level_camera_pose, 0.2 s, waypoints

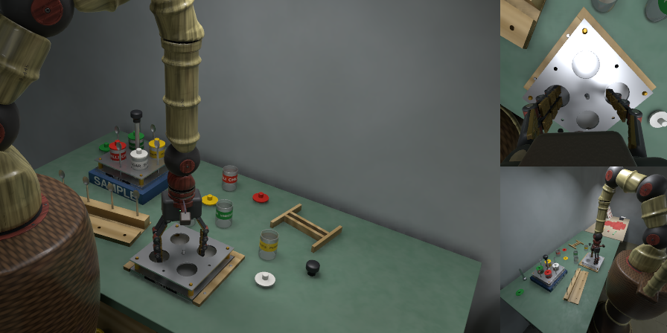R -109 850 1015, 0 100 0, 97 0 26, 95. Base. Camera 896, 4 50 87, 100 -8 0
R473713504500600500597500526095 B500500500

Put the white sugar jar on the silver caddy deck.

R473708505500600500597500526095
